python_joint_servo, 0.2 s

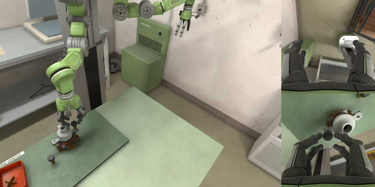R joints 53 -32 71 66 131 132 -154, 289 -478 119, 0 0 -100, -62 -79 0, 29, tips 19 -22 147, 18 23 147, -18 23 146, -18 -22 146. L joints 39 -8 91 34 107 163 158, 418 474 287, 0 0 -100, 0 -100 0, 126, tips 18 74 147, 18 -74 147, -18 -74 147, -18 74 147. Torso joints 812. Base. Camera 775 -781 745, -35 67 -65, 85 52 8
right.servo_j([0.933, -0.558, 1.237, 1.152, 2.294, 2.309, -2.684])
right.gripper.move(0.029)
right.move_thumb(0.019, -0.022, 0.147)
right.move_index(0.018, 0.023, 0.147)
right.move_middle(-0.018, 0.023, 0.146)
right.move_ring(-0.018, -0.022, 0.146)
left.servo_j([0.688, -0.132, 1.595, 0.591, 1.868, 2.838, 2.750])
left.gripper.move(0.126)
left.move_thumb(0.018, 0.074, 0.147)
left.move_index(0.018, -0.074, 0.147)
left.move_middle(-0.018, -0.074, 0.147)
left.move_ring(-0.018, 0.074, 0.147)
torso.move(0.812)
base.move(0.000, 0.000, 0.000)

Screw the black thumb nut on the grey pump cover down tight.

right.servo_j([0.930, -0.559, 1.235, 1.158, 2.287, 2.317, -2.647])
right.gripper.move(0.007)
right.move_thumb(0.019, -0.012, 0.147)
right.move_index(0.018, 0.012, 0.147)
right.move_middle(-0.018, 0.012, 0.146)
right.move_ring(-0.018, -0.012, 0.147)
left.servo_j([0.688, -0.133, 1.596, 0.591, 1.868, 2.838, 2.750])
